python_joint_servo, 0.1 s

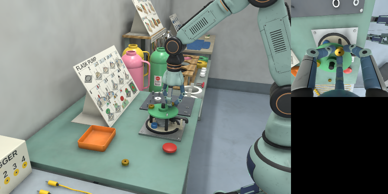R joints 8 6 115 2 47 -156, 388 -52 105, 1 0 -100, -84 54 -1, 24, tips 0 -20 147, 18 9 147, -17 10 147. Torso joints 189. Base. Camera 222 915 568, 26 -87 -41, -96 -29 1
arm.servo_j([0.132, 0.112, 2.016, 0.033, 0.820, -2.720])
arm.gripper.move(0.024)
arm.move_thumb(0.000, -0.020, 0.147)
arm.move_index(0.018, 0.009, 0.147)
arm.move_middle(-0.017, 0.010, 0.147)
torso.move(0.189)
base.move(0.000, 0.000, 0.000)

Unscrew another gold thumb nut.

arm.servo_j([0.129, 0.108, 2.012, 0.026, 0.829, -2.232])
arm.gripper.move(0.028)
arm.move_thumb(0.000, -0.021, 0.146)
arm.move_index(0.019, 0.010, 0.146)
arm.move_middle(-0.018, 0.011, 0.147)
